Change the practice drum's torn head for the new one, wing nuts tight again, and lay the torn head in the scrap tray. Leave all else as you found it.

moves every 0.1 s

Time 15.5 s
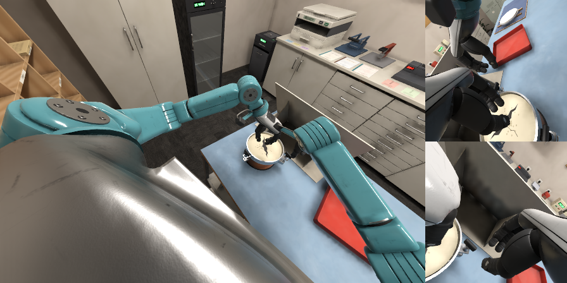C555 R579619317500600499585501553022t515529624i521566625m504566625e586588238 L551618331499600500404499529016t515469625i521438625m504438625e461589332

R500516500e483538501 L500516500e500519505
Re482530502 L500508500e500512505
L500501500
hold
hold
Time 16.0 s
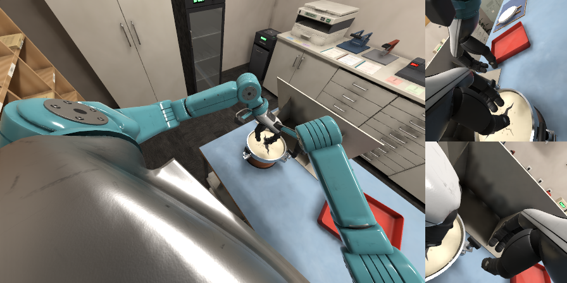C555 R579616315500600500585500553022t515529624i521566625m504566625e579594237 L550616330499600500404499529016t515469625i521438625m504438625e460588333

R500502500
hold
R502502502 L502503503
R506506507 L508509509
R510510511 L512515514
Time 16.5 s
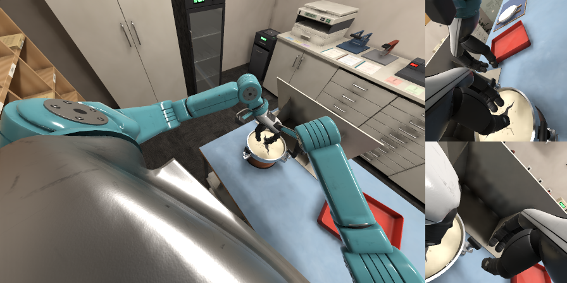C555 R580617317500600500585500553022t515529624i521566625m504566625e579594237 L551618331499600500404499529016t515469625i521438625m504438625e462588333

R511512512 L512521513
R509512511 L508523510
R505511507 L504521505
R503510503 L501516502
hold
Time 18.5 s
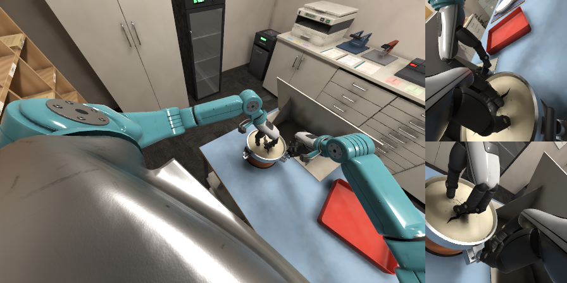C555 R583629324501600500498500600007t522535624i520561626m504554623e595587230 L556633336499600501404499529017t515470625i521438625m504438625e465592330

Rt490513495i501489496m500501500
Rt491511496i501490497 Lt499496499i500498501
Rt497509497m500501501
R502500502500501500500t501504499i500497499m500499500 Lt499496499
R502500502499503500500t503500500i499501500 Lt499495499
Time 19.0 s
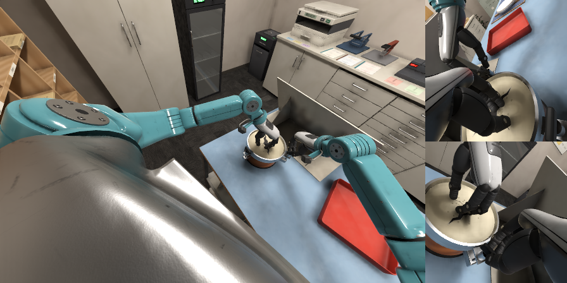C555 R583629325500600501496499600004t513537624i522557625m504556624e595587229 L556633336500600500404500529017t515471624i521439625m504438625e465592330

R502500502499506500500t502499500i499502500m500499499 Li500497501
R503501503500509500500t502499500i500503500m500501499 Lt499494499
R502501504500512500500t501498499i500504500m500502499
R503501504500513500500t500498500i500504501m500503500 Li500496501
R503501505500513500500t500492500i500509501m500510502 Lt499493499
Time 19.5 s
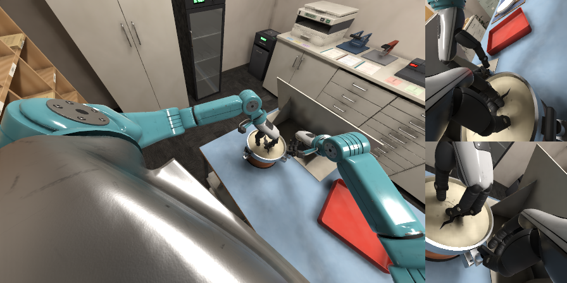C555 R584629326500600500513500599012t515532624i521561625m504557623e593588231 L556633336500600500404500529017t515470624i521439625m504438625e465592330

R503502505500513500500t500490500m500510502
R506502506500510500500t500490500i500506500m500509502
R510502509500505500500t500495500
R511501513t499500500 Lt499493499
R507501518t500503500m500501500
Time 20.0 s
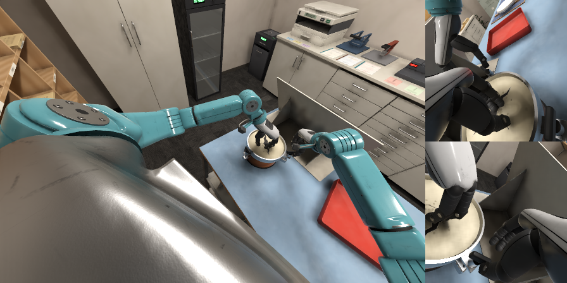C555 R587630329500600500527500596035t515519625i521569626m504568625e591588234 L556633336500600500404500529016t515469625i521438625m504438625e465592330

R499500520m500501500
R489500518t501508500 Li501496500
R480500510t502508499
R477500499500500500500t504507499
R481502488
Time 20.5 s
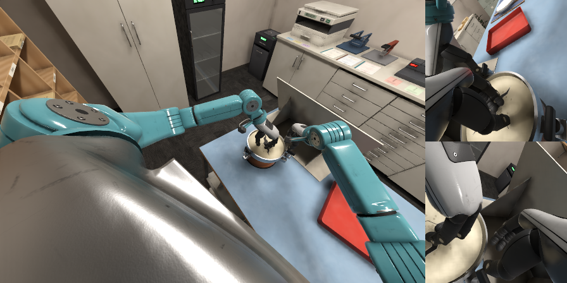C555 R581629334500600500527500596026t513528624i521569626m504569625e587587239 L556633336499600501404499529016t515468625i522436625m504438625e465592330

R491502480t504499501 Lt498494498i500499501
R504502479t503497501 L500515499
R514502483t502495501
R520502491t500494501 Lt499496499i500498501
R522501501t498493501 Lt500498500
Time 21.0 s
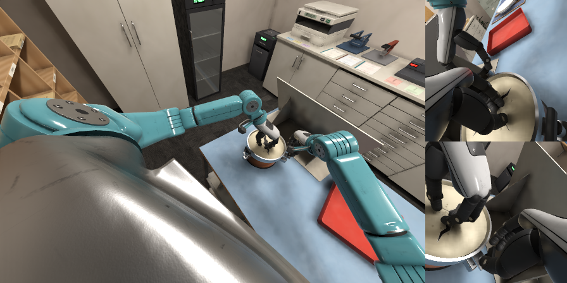C555 R582629326500600500527500596026t520528624i521569626m504569625e590590231 L556633335500600500404500529011t514465623i521439625m504439625e465592330

R521501510t495494501 Lt500499500
R515501518t494497500 Lt501501501i500496502
R505500522t494501500
R493500522t496504499 Lt501502501i500495502m500498501
R485500516t498506499 Lt501503501m500499501
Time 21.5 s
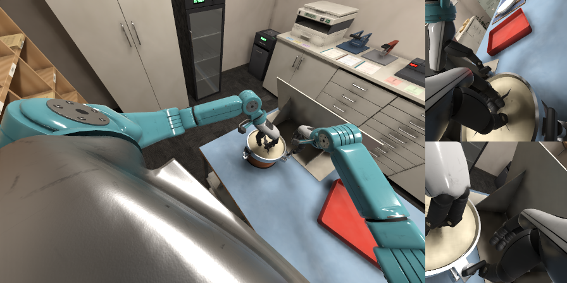C555 R587629333500600500527500596036t512518625i521569626m504569625e588586238 L556633336501600500404501529011t514465624i521440625m504438625e465592330

R479500508t501507499 Lm500499500
R478500497t504507500 Lt502504501i500493502
R481501487t507504500 Lt502504501
R492503480t507500501 Lt502505501i500492502
R505503478t506496501 Lt503506501
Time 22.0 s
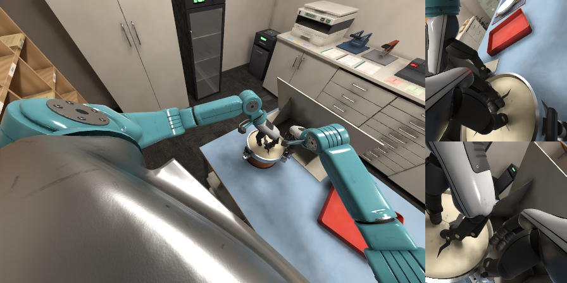C555 R579629330500600501526499596024t514530623i521569626m504569625e587589236 L556633335501600500404501529012t514465624i521440625m504437625e465592329

R514503484 Li500491501
R521502492t501494501 Lt503507502i500491502
R521501502t498494501 Lt503507502i500490502m500501500
R520501511t495494501 Lt503508502
R513501519t494498500 Lt503509502
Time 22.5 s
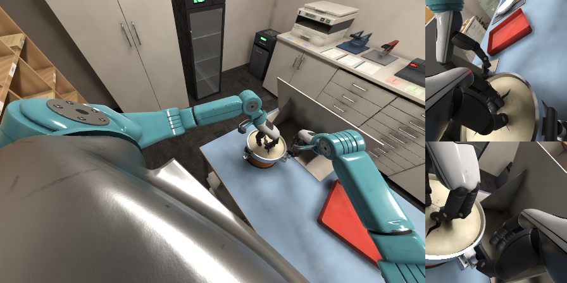C555 R587629328500600500527500596034t520520625i521569626m504569625e591589233 L556633336501600500404501529012t514466623i521439625m504438625e465592330

R503500523t494502499
R491500521t495505499 Lt504510503i500490503m500500501
R482500515t498507499
R478500505t501507499 L496515500500500502500t504510502m500499500
R478500494t505507499e499506495 Lt503510502i500490502
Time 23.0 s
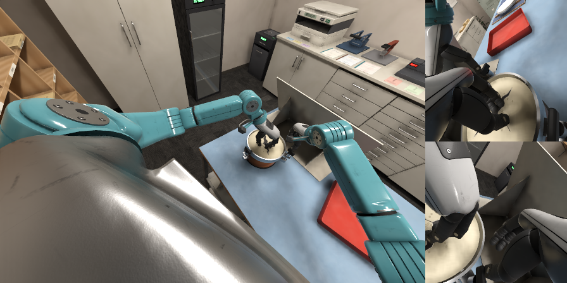C555 R583629335500600500527500596030t509524624i521569626m504569625e586587240 L556633336501600500404501529014t516467624i521439626m504438626e465592330

R484502485t507503500 Lt503510502i500490502
R495503479t506499501
R507503481t505496502 Lt502510502
R516502489t502494502 Lt501510502i500490501
R516501496t500494501
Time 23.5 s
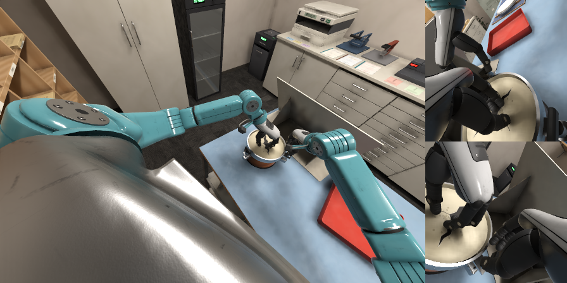C555 R581629327500600500527500596026t519528624i521569626m504569625e590590233 L556633336501600500404501529015t516468624i521438626m504438625e465592330

R510501500t497494501 Li501490501
Rt495495500
Rt494497500 Lt500511502i501494502
R503501501t493498500 Lt499505501i500496501
Rt493500500 Lt499496499i500503499m500502499
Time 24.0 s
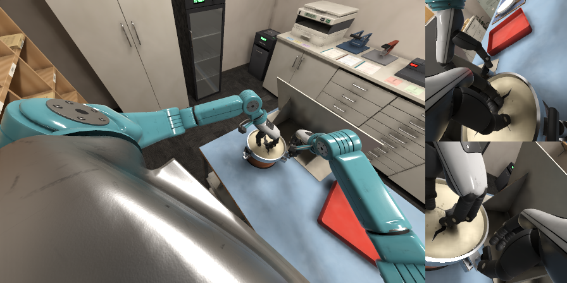C555 R583629327500600500527500596032t518522625i521569626m504569625e590590232 L557633336501600500404500529017t517468624i521435626m504438625e465592330

Rt493501500 Lt499489497i500507498m500504499
Rt499502500 Lt500488497i500509498
Rt502502500 Lt500486496i499509498m500503499
Lt500489497
Lt500494499i500501500
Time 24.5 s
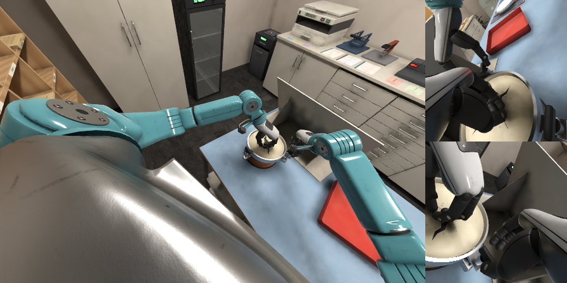C555 R584629327500600500527500596031t514523625i521569626m504569625e591589232 L556634335500600500404500529000t516457621i520445622m504443623e465592329

Lt500502501i500497501m500498501
Lt500505502i500496502m500497502
R499501499500510500500t500507500i500494500m500495500 Lt499507502i500495502m500496502
R495500495500529500500 Lt499508503i500494503
R493500494500533500500t500506500i500494500m500495500 Lt499509503
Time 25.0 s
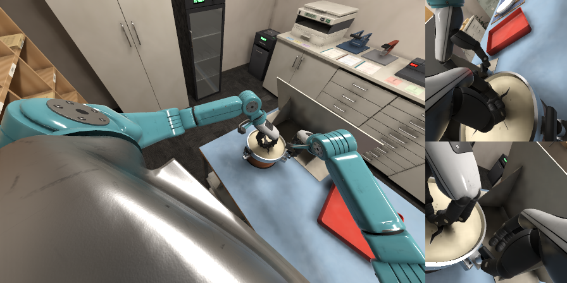C555 R583629325500600500543500590022t515528625i521565626m504566626e587591233 L556634335500600500404500529000t516457621i520445622m504443623e465592329

R496499497500519500500t500506500i500494500m500494500 Li501493503
Rt500506500i500494500m500495500 Lt499509503m500496502
R501501501t500506500i500494500m500494500 Lt499509503
Rt500506500i500493500m500494500
Rt500506500i500494500m500494500 Lt499509503
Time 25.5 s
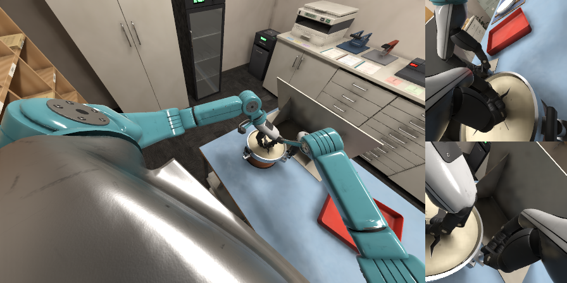C555 R582628324500600500558500582007t515536625i521557626m504558626e585593234 L556634335501600500404500529000t516458621i521445623m505442623e465592329

Rt500502499m500499499
Rt501511496i499493497m500497498 Lt499510503i500492503
R500498501t502521491i499487493m500494496
R500492501t503528488i499483492m501491496
R503486499i499483492
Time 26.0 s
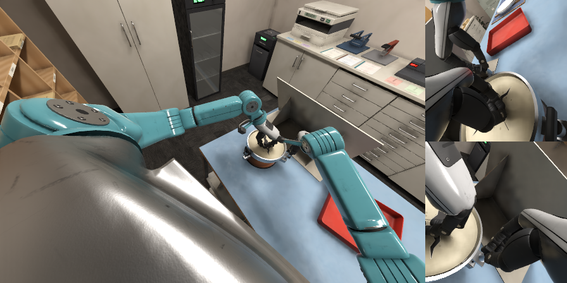C555 R582627324500600500558500582003t515538624i522555625m504557625e585592234 L556633335501600500404500529000t516458622i521445623m505442624e465592329

R507484496m501491496 Li500492502
R517490490501499499500
R530502483501497499500t506526489m500490495e521500476 L497513500
R532522481502497499500 L497509500
R523542486502496498500t508526489 L497501500
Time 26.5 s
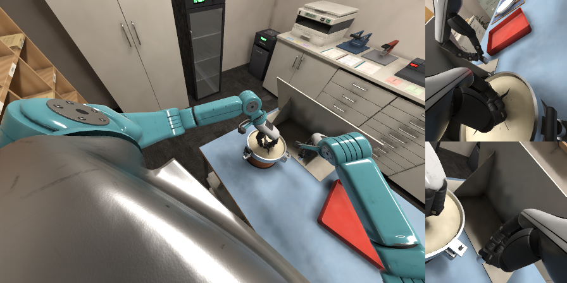C555 R592626318501600502555497583002t512538624i524554625m505557626e592593226 L556633335500600500404500529001t516459622i521444623m505441624e465592329

R511552492502497498500 L497492500
R504550497502497499500 L498482500
R501540498502498499500 L500475500t500503500m500499500
R500530499t509526489 L500475500
R499519500 L500482500t500501500
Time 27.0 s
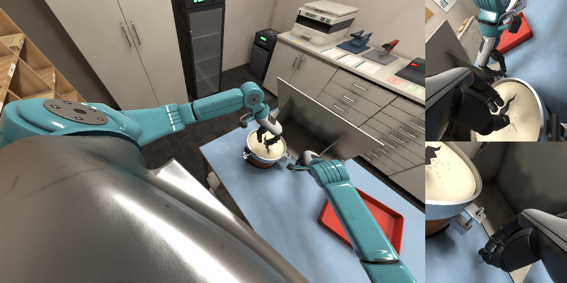C555 R595648316504600505551494586002t513538624i524554625m505557626e588599219 L555625335499600500404499529015t515468624i521438625m504438625e465590332

hold
R500500500 L500504501
Rt510526488
hold
hold
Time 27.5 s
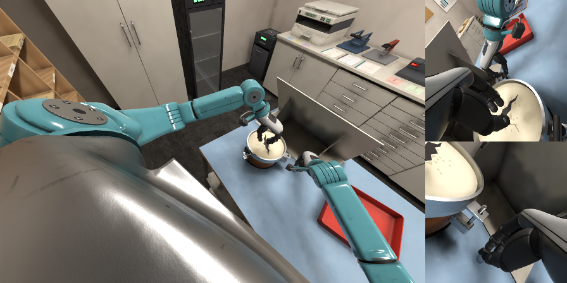C555 R595648316504600505551494586002t513538624i524554625m505557625e588599219 L555624335499600500404499529016t515469624i521438625m504438625e465589332

hold
R500504500t510526488i496483492
R499507500
R499507499
hold
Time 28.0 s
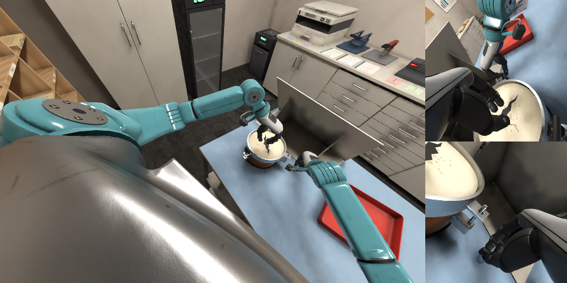C555 R595649316504600506551493585002t514538624i523554625m505557625e588599220 L555624335499600500404499529016t515469624i521438625m504438625e465589332

hold
R500501501500500500500t511527488
hold
hold
R500501500
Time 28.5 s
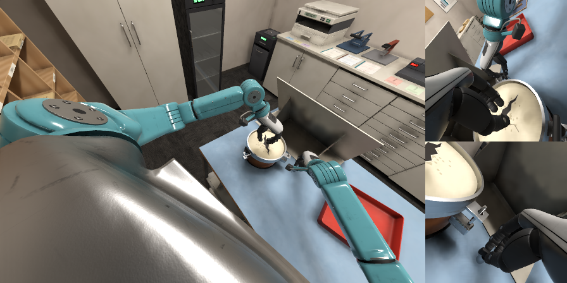C555 R595648316504600506551493586002t514538624i524554625m505557625e588599219 L555624335499600500404499529016t515469624i521438625m504438625e465589332

hold
R500500500
Rt512527488i496482492
hold
hold
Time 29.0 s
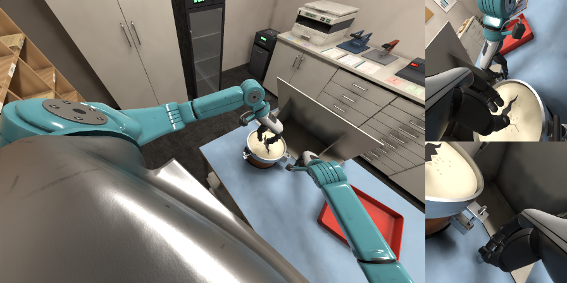C555 R595648316504600506551493586002t516538624i523556626m505556625e588599219 L555624335499600500404499529016t515469624i521438625m504438625e465589332

Rt508522491i497484493m500493497 Lt500503500i500497500m500497500
Rt502508497i499493497m500498499
Rt499500500i501499500m500501500
Rt499499500i501500500m500502500
Rt500499500i501501500m500503500
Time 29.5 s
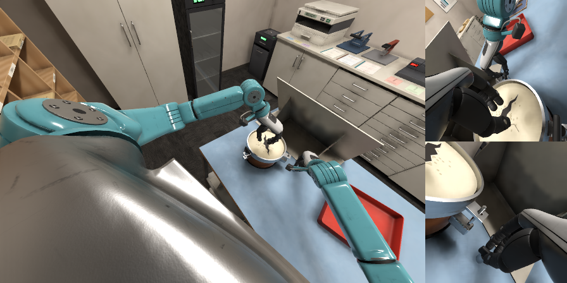C555 R595648316504600506551493585006t515536625i523557626m504557625e588599219 L555624335499600500404499529022t515472624i521435625m504435625e465589332

Rt500498499i500502499m500503500
Rt500495499i500506499m500505500
Rt500495500i499506499
Ri499504500
Ri499501500
hold
Ri499499500
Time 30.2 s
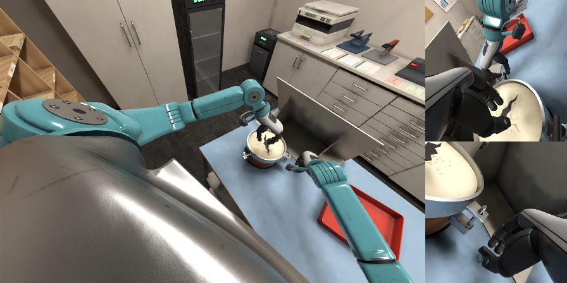C555 R595648316504600506551493586017t515531624i522563625m504562625e588599219 L555624335499600500404499529022t515472624i521435625m504435625e465589332

R500499500t500501500
R500488499499497501500 L496496498
R500474498499493501500 L490491496500499500500
R500457499499481501500 L485492494500492500500
R498446501498468501500 L483496493500484500500
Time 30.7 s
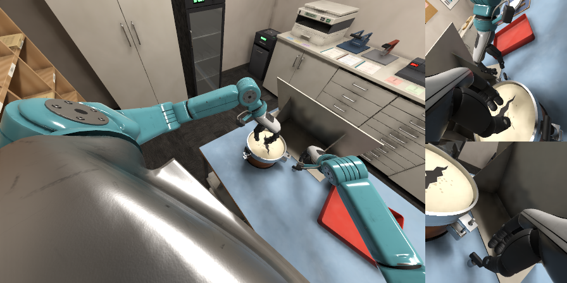C555 R594636316502600505534495594016t515531624i521562625m504562625e593596218 L551621333499600500402499522022t515472624i521435625m504435625e461589332

R487447510497460500500 L482500493500477500500
R471458521497457500500 L483500494500472500500
R456476531497456500500 L484501494500470499500
R449491536498457501500 L484501495500470499500
R450501534498461500500 L484501494500470500500
